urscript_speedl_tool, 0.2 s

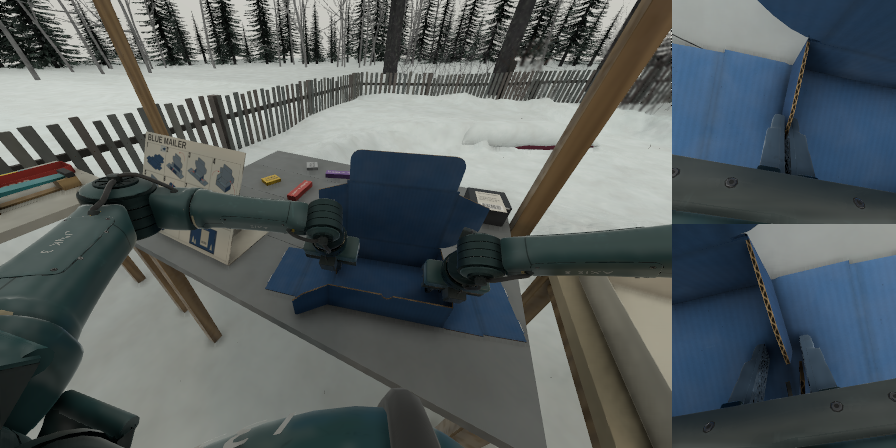R 241 443 327, 9 92 39, 98 0 -21, 34. L 2 419 386, 10 92 38, 97 -1 -25, 2. Base. Head 14 37. Camera 461, 0 61 80, 100 0 0

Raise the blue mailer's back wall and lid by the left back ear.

speedl(in_tool([-0.003, -0.006, 0.004, 0.00, 0.00, 0.00]), a=5) # right
rq_move(222) # right
speedl(in_tool([0.000, 0.000, 0.000, 0.00, 0.00, 0.00]), a=5) # left
rq_move(255) # left
set_base([0.000, 0.000, 0.00])
set_head([0.00, 0.00])
